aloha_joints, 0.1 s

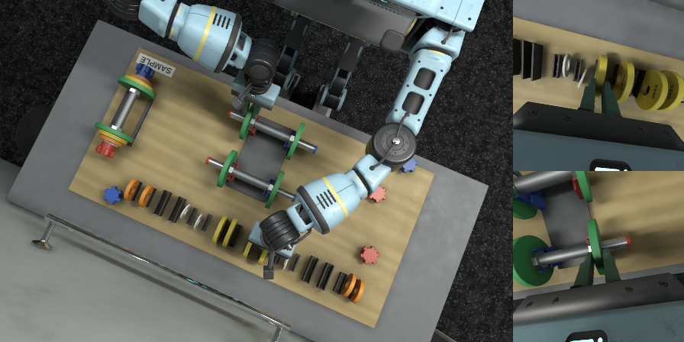R joints 149 30 -108 132 -94 75 101, 414 -99 126, 35 0 -94, 0 -100 0, 17. L joints 125 4 -97 39 88 -76 36, 729 88 92, 27 0 -96, -1 -100 0, 12. Torso joints 361. Base. Camera 664 36 1160, -10 -5 -99, -40 92 -1
[2.174, 0.062, -1.687, 0.687, 1.544, -1.333, 0.633, 0.11, 2.601, 0.524, -1.886, 2.308, -1.639, 1.310, 1.771, 0.16, 0.361, 0.000, 0.000, 0.000]

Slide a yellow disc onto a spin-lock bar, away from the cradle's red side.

[2.173, 0.061, -1.687, 0.686, 1.543, -1.333, 0.633, 0.00, 2.603, 0.526, -1.885, 2.311, -1.638, 1.311, 1.770, 0.25, 0.361, 0.000, 0.000, 0.000]
